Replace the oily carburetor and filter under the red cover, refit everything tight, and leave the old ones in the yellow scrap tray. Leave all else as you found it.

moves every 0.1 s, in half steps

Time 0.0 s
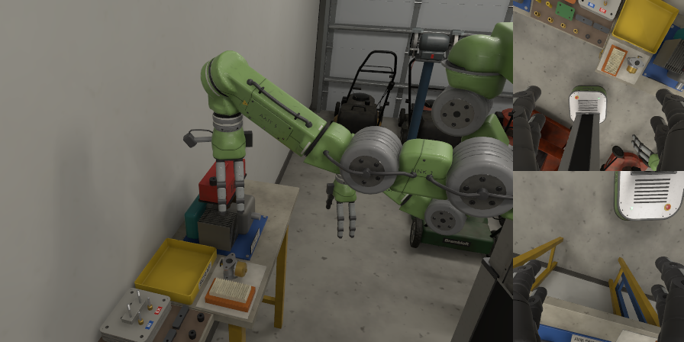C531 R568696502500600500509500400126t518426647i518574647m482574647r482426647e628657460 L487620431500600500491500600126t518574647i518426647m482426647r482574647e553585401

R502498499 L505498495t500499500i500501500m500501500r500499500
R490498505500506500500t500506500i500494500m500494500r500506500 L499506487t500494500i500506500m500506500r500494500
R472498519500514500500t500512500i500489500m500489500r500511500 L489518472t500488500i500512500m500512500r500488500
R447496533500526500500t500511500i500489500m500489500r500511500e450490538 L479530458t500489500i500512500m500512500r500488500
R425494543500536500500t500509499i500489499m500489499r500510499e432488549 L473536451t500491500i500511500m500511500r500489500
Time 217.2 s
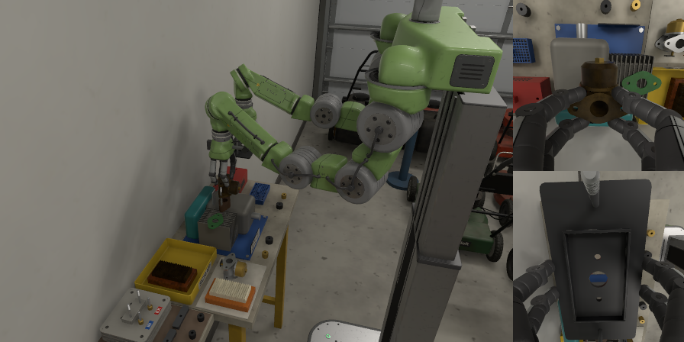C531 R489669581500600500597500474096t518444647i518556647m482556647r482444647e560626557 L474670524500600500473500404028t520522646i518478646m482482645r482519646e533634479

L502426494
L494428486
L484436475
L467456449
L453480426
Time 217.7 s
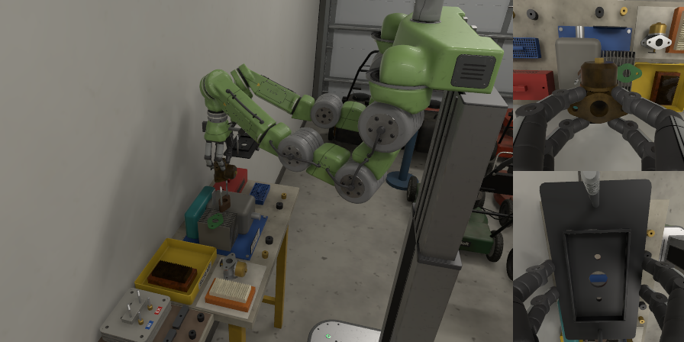C531 R489669581500600500597500474096t518444647i518556647m482556647r482444647e560626557 L471654519499600500473500404028t520522646i518478646m482482645r482519646e531620478

L447510416
L448536421
L455562431
L461578441
L465586446
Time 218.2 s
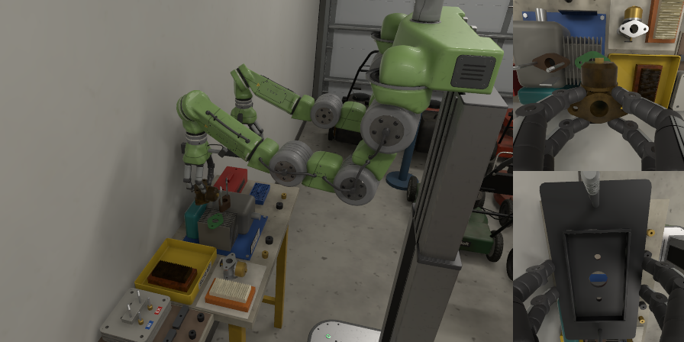C531 R489669581500600500597500474096t518444647i518556647m482556647r482444647e560626557 L458666500500600500473500404028t520522646i518478646m482482645r482519646e525628470

L467588447
L469586449
L470580452
L479566463
L486550475
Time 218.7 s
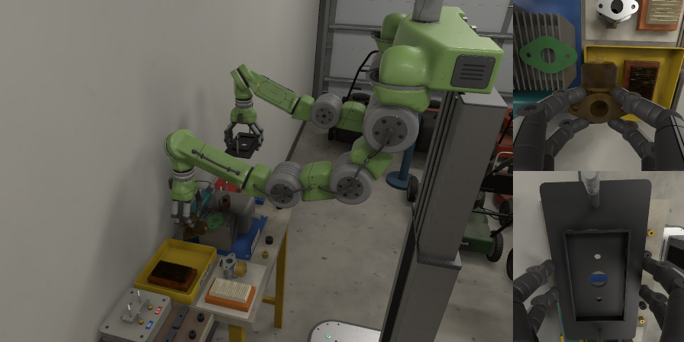C531 R489669581500600500597500474096t518444647i518556647m482556647r482444647e560626557 L449687488500600500473500404028t520522646i518478646m482482645r482519646e522640464

L493538488
L496530491
L500528494
L500528494
L499528496
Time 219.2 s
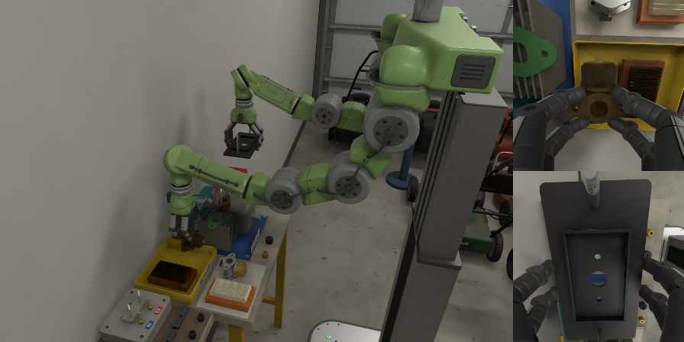C531 R489669581500600500597500474096t518444647i518556647m482556647r482444647e560626557 L448697485500600500473500404028t520522646i518478646m482482645r482519646e522643463

L501528496
L502528499
L502528499
L502528501
L504530499
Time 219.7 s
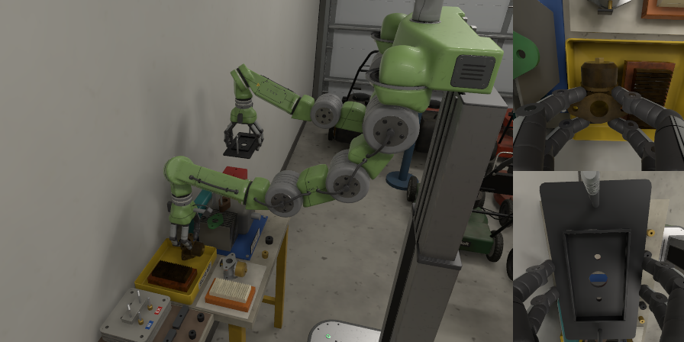C531 R489669581500600500597500474096t518444647i518556647m482556647r482444647e560626557 L447705485500600500473500404028t520522646i518478646m482482645r482519646e522645463

L504528499
L502530499
L502526499
L502524499
L502514499
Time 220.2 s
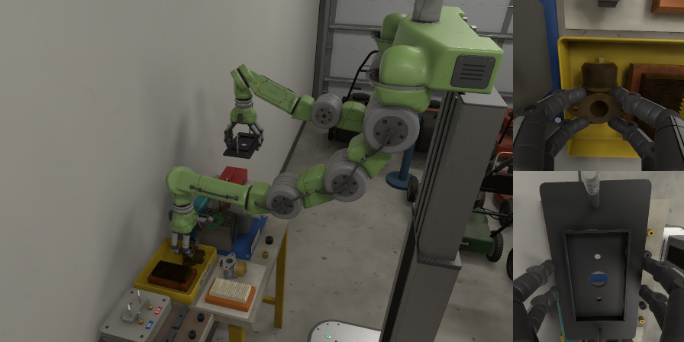C531 R489669581500600500597500474096t518444647i518556647m482556647r482444647e560626557 L447712485500600500473500404028t520522646i518478646m482482645r482519646e522647463

hold
L504500499
hold
hold
Lt499499500i500504499m500499500r500499500
L501498496t499508500i500494500m500490501r500509500
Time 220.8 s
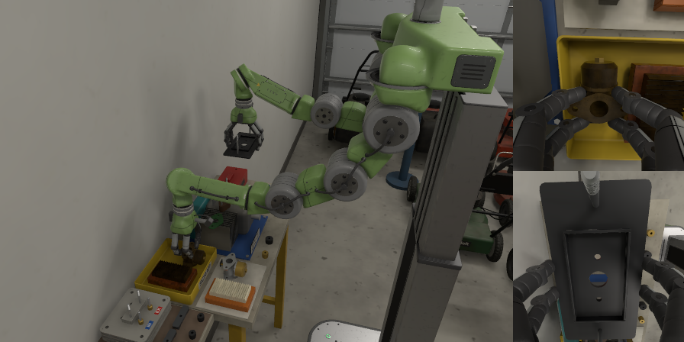C531 R489669581500600500597500474096t518444647i518556647m482556647r482444647e560626557 L447714485500600500473500404028t520522646i518478646m482482645r482519646e522647463

Lt499513500i500487500m500483501r500516500
Lt499514500i500486500m500483501r500517500
Lt499509500i500488500m500486500
Lt499503500i500495500m500495500r500504500
Li500499500m500499500
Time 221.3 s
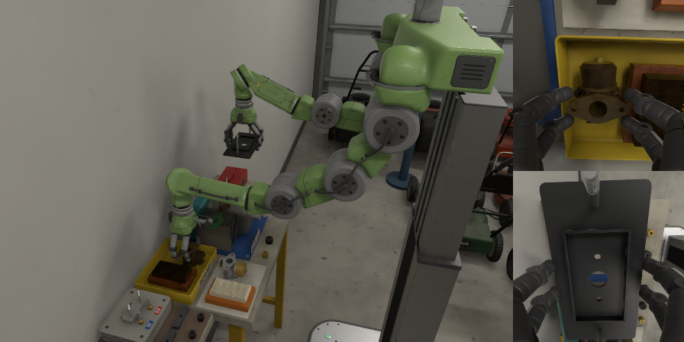C531 R489669581500600500597500474096t518444647i518556647m482556647r482444647e560626557 L447714485500600500473500404058t518536646i518463646m482463646r482536646e522647463

Li500501500
hold
L502494499m500501500
L502478499
L502458499
L502444499
L504438499
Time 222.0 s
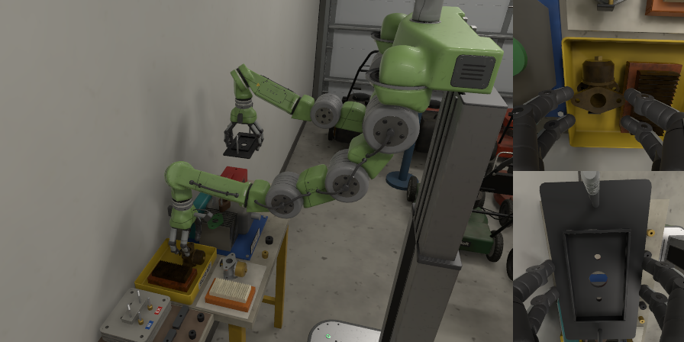C531 R489669581500600500597500474096t518444647i518556647m482556647r482444647e560626557 L447707485499600500473500404057t518536646i518464647m482464646r482536646e522646463

L513438498
L523440492t500503500i500497500m500497500r500503500
L544452484
L568468474i500498500
L588484467
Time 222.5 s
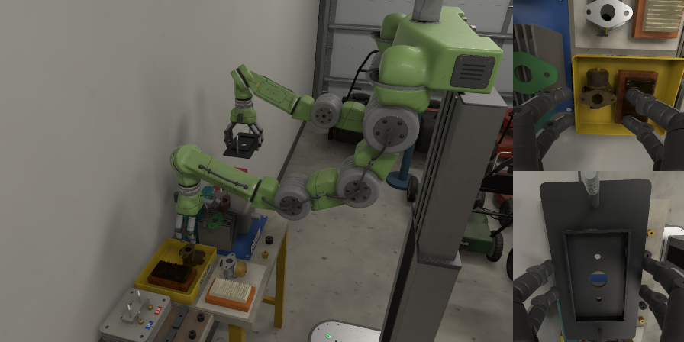C531 R489669581500600500597500474096t518444647i518556647m482556647r482444647e560626557 L454694483499600500473500404061t518539646i518461647m482462646r482538646e529647461

L596496463
L593514464
R502498499 L587532467
L568556474
L547572482
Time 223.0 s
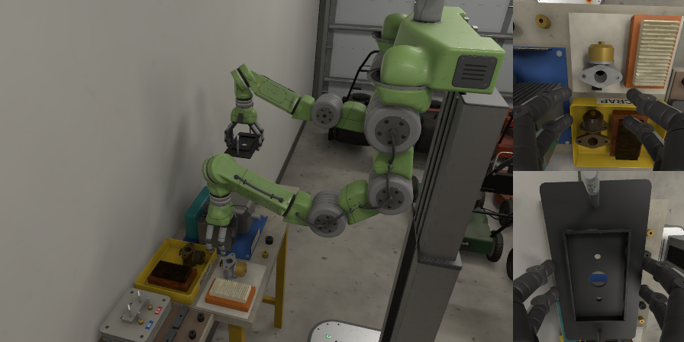C531 R490669581500600500597500474096t518444647i518556647m482556647r482444647e560626557 L477699474499600500473500404062t518539646i518461647m482461646r482539646e550656454

L526564491
L514546496
L507522498
L505508497
hold
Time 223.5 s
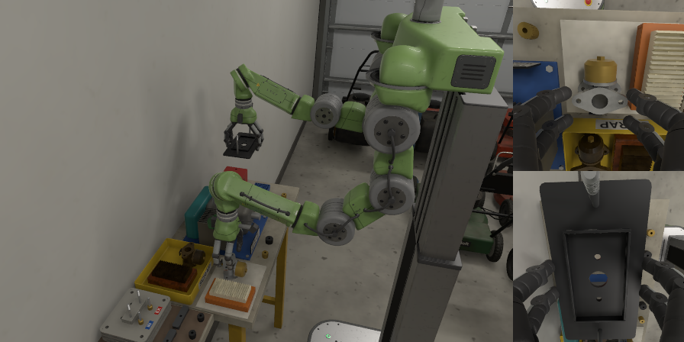C531 R489669581500600500597500474096t518444647i518556647m482556647r482444647e560626557 L481709473500600500473500404062t518539646i518461647m482461646r482539646e555660453

hold
L501508498
L501518498
L501522498
L502520499t500497500i500503500m500503500r500497500
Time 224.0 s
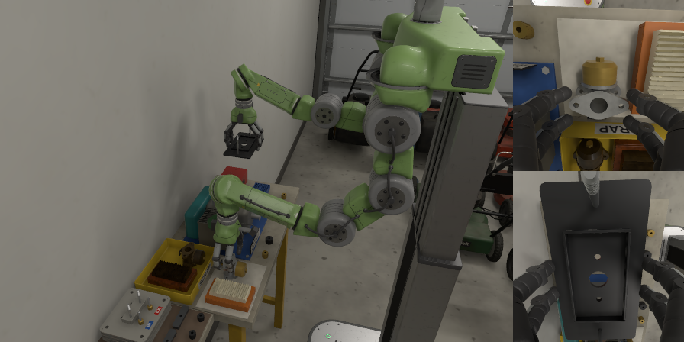C531 R489669581500600500597500474096t518444647i518556647m482556647r482444647e560626557 L481712473500600500473500404062t518539646i518461647m482461646r482539646e555661453

Lt500492500i500508500m500508500r500492500
L502504499500500500500t500488500i500512500m500512500r500488500
Lt500488500i500512500m500512500r500488500
Lt500489500i500512500m500512500r500489500
Lt500494499i500509498m500509498r500492499
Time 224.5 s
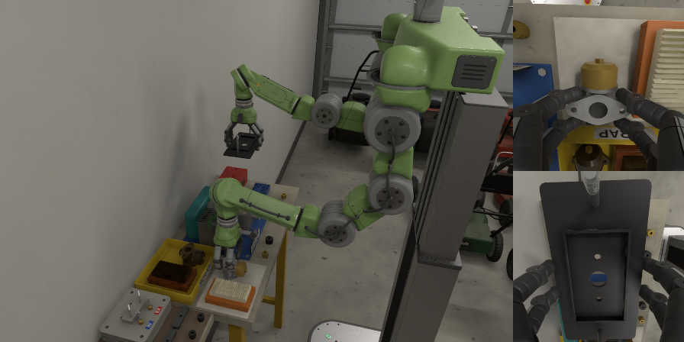C531 R489669581500600500597500474096t518444647i518556647m482556647r482444647e560626557 L481714473500600500473500404035t518525646i518474647m482474647r482526646e555661453

Lt500482494i500526490m500526490r500474491
L502498499t500484494i500523491m500523491r500477492
Lt500489497i500515496m500513497r500487497
Lt499494499i500510498m500502501r500498500
Li500509498r500499500
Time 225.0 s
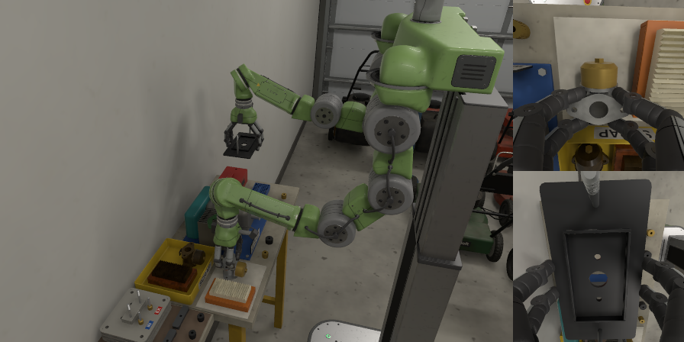C531 R489669581500600500597500474096t518444647i518556647m482556647r482444647e560626557 L481714473500600500473500404029t519522646i518477646m482481645r482519645e555661453

Li500510497r500497499
Lt499493498m500505499
hold
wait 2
L502478501
L501456502
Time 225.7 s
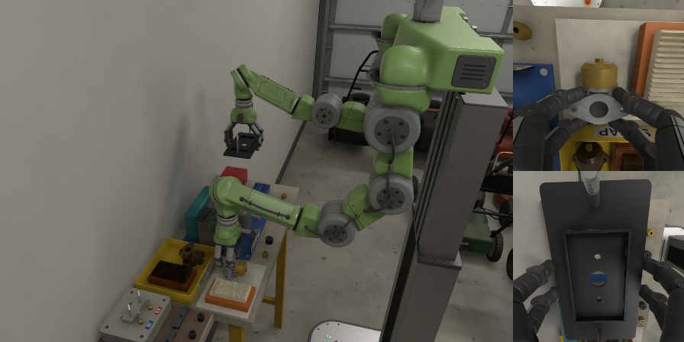C531 R489669581500600500597500474096t518444647i518556647m482556647r482444647e560626557 L481711473500600500473500404030t519523646i518477646m482480646r482520646e555661453

L500436506
L501426513
L498412522
L497404530
L496400543
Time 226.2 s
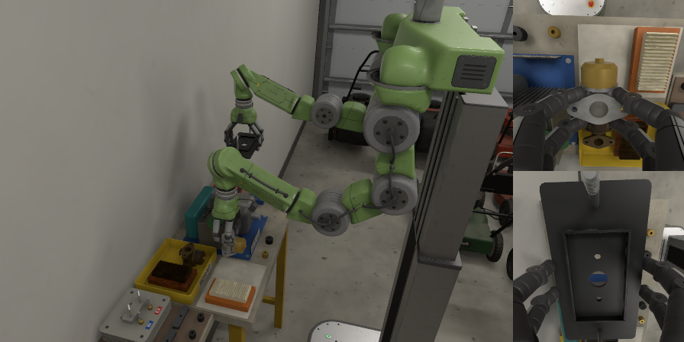C531 R489669581500600500597500474096t518444647i518556647m482556647r482444647e560626557 L480691478499600500473500404030t519523646i518477646m482480646r482520646e551654455

L495402553
L494408563
L492414571501502498500
L493420575
L494424579501500498500
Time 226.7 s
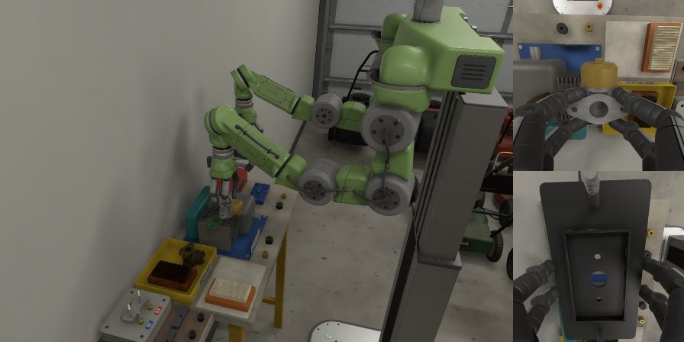C531 R489669581500600500597500474096t518444647i518556647m482556647r482444647e560626557 L478669496500600500473500404030t519523646i518477646m482480646r482520646e543636463

L492434585
Ri499473500m499472499r499529500 L490448593
L491470597
L490484593500502500500
L494496571
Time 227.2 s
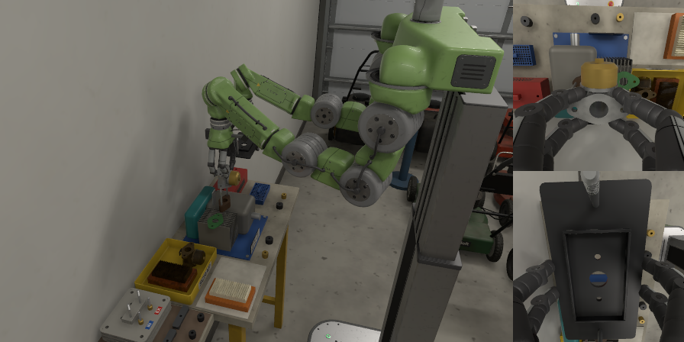C531 R489669581500600500597500474096t518444647i518556647m482556647r482444647e560626557 L475660517501600499473499404030t519523646i518477646m482480646r482520646e534624476

L497502547
L500504521
Li501510497m501504499r501496499
Lt499492498i501510498m501504499r501496500e504458493
Li501510497m501504499r501496499e504458493
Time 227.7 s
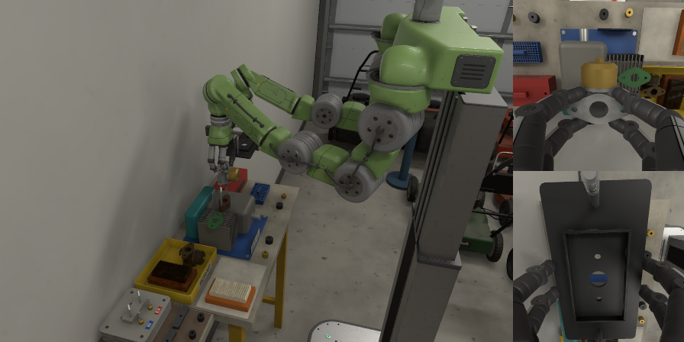C531 R489669581500600500597500474096t518444647i518556647m482556647r482444647e560626557 L474660524501600499472500404030t519523647i518477647m482480646r482520646e532624481

Li501511497m501504499r501496499
Li501511497m501505499r501496499
Li501511497m501505499r501496499
L501498498i501511497m501505499r501496499
Li501511497m502505499r502496499
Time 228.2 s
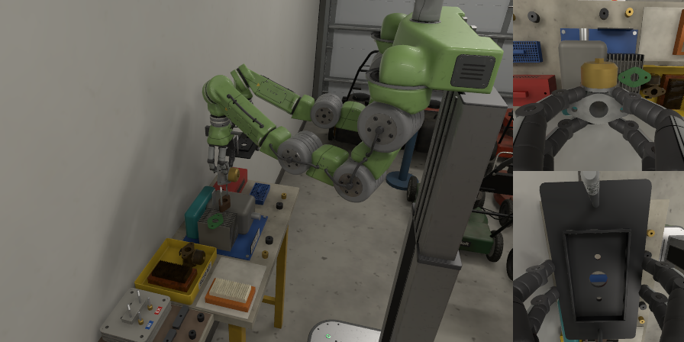C531 R489669581500600500597500474096t518444647i518556647m482556647r482444647e560626557 L474661524501600499472500404030t519523647i518477647m482480646r482520646e531624481

L503498497i502511497m502505499r502496499
Li502511497m502505499r502496499
Li502511497m502505499r502496499
L503498497501500498500i502511497m502505499r502496499
L504502495501500496500i502511497m502505499r502496499
L504506495i502511497m502505499r502495499
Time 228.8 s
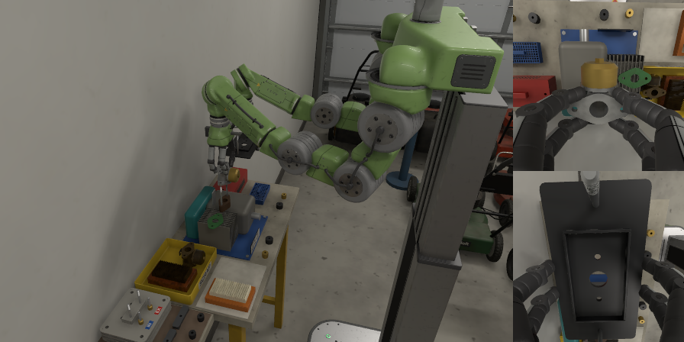C531 R489669581500600500597500474096t518444647i518556647m482556647r482444647e560626557 L474661524502600500472500404030t519523647i518477647m482480646r482520646e531624480

L503510497i502511497m502505498r502495499
L503510497i502512497m502505498r502495499e499502502
L503510497i502512496m502505498r502496498e499498502
Re496500501 L505508497i502512497m502505499r502495499e500498500
L505510497i502511497m502505499r502495499e499504502
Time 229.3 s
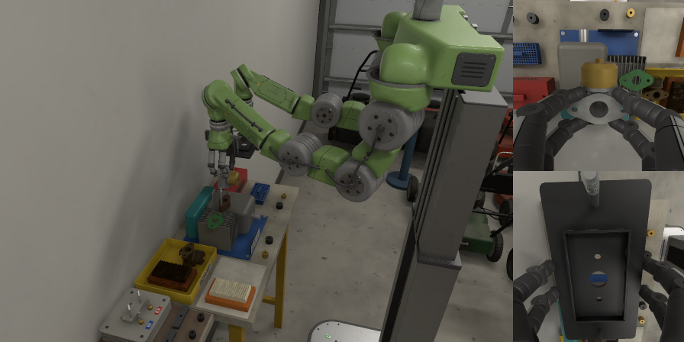C531 R489669581500600500597500474096t518444647i518556647m482556647r482444647e560625557 L474664524503600500472500404029t519523647i518478647m482480646r482520646e532625480

L502508499500500500500i502511497m502505499r502495499e497502503
L502510499i502511496m502505499r502495499e497502503
Re496500501 L503510497i502512496m502505499r502495499e498500499
L503510497i502512496m502505498r502495498
L503508497i502511496m502505498r502495498
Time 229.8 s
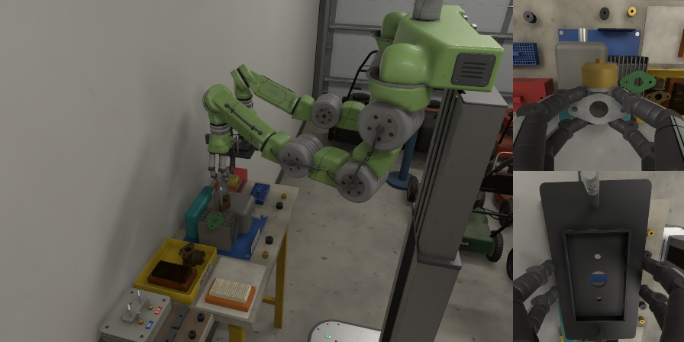C531 R489669581500600500597500474096t518444647i518556647m482556647r482444647e560626557 L474667524503600500472500404029t519523647i518478647m482480646r482520646e532626480

L503508497t499491497i502511496m502505498r502495498
L503508497i502511496m502505499r502496499
L502510499i502512496m502505499r502496499
L502510499i502512496m502505499r502496499
L502510499i502512496m502505499r502496499
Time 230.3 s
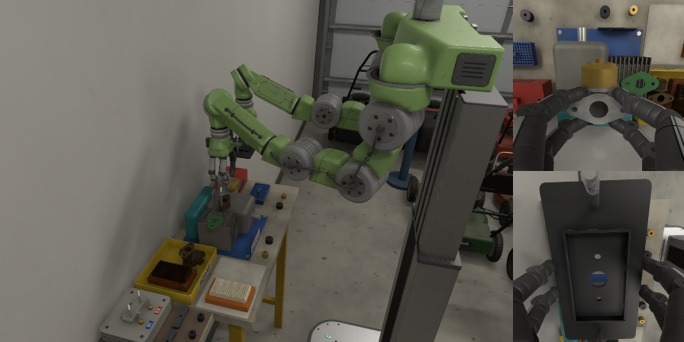C531 R489669581500600500597500474096t518444647i518556647m482556647r482444647e560626557 L474670524503600499472500404029t519523647i518478647m482480646r482520646e532629479

L503508497i502512496m502505499r502496499
L503508497i502512496m502505499r502496499
L503508497i502512496m502505498r502496499
L503510497i502512496m502505498r502496499
L503510497i502512496m502505499r502496499
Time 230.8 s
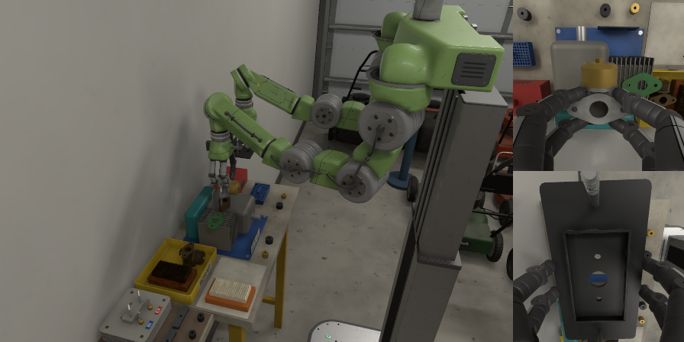C531 R489669581500600500597500474096t518444647i518556647m482556647r482444647e560626557 L474673524503600500472500404029t519523647i518478647m482480646r482520646e533631479

L503510497i502512496m502505499r502496499
L502508499i502512496m502505499r502496499
L503510497t499492498i502512496m502505499r502496499
L505510497i502512496m502505499r502496499
L505510497i502512496m502505499r502496499
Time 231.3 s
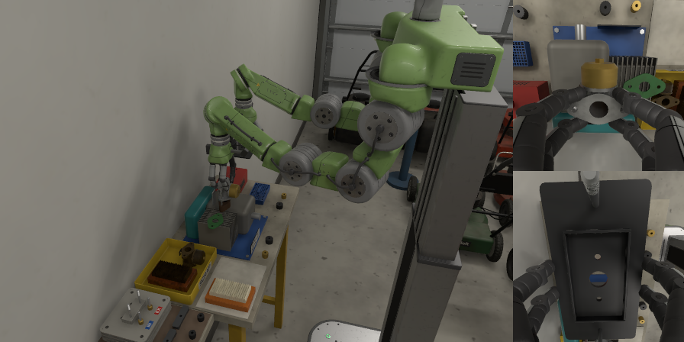C531 R489669581500600500597500474096t518444647i518556647m482556647r482444647e560626557 L474676524503600499472500404029t519523647i518478647m482480646r482520646e533633479

L505510497i502512496m503505499r502495499
L505510497i503512496m503505499r502495499
L505510497i503512496m503505499r502495499
L505510497i503511497m503505499r502495499
L505510497i503511497m503505499r502495499
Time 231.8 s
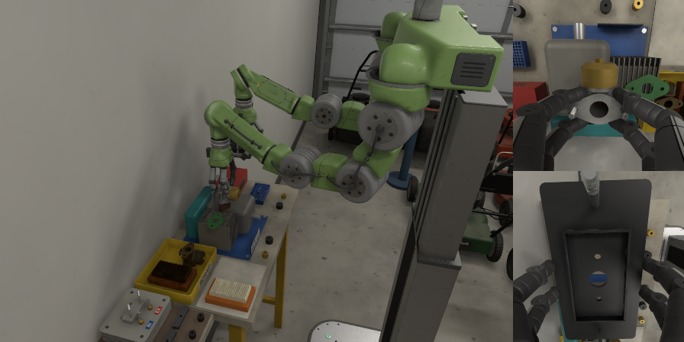C531 R489669581500600500597500474096t518444647i518556647m482556647r482444647e560626557 L474679524503600500472500404029t519523647i518478647m482480646r482520646e533634479

L505510497i503512497m503505499r502495499
L505508497i503512497m503505499r502495499
Li503512496m503505498r502495498
Li503512496m503505499r502495499
Li503512496m503505499r502495499
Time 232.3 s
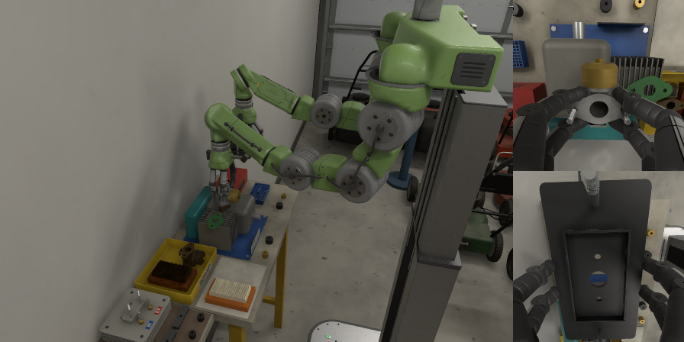C531 R489669581500600500597500474096t518444647i518556647m482556647r482444647e560626557 L474681524503600500472500404029t519523647i518478647m482480646r482520646e533635479

Li503512496m503505499r502495499
L505500497t499496499i501506498m501503499r501497499
Lt500499500i500500501m500500499r500500499
Lt500501500i500499500m500499500r500501500
Lt500502500i500499500m500498500r500502500
Lt500502499i500498499m500498500r500503500
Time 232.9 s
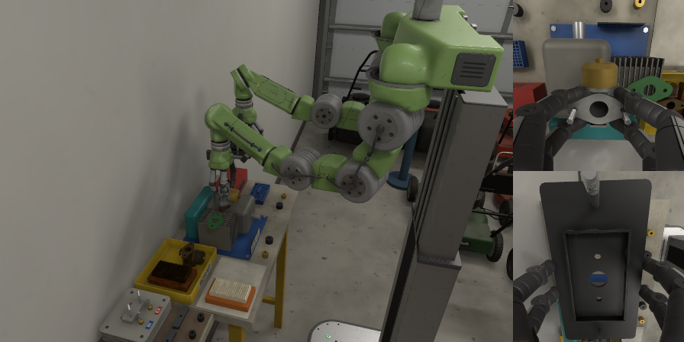C531 R489669581500600500597500474096t518444647i518556647m482556647r482444647e560626557 L474681524503600500472500404032t519524647i518476647m482479646r482521646e533636479

Lt500503500i500497500m500497500r500504500
Lt499509499i500491499m500488500r500511500
Lt499514500i500485499m500482500r500516500
L503498497t499511500m500482500r500516500
Lt500503500i500495500m500491500r500507500
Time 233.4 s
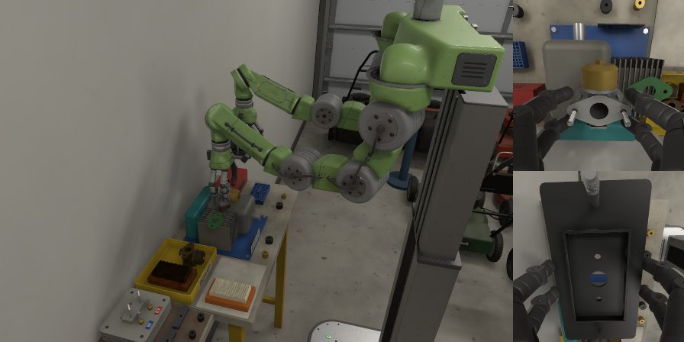C531 R490669581500600500597500474096t518444647i518556647m482556647r482444647e560626557 L475681524503600500472500404060t518538647i518462646m482461646r482538646e533636479

L501484498m500499500r500501500
L501464498i500502500m500503500r500497500
L501448496500504500500
L500444492500510500500i500501500m500502500
L500456485500524500500
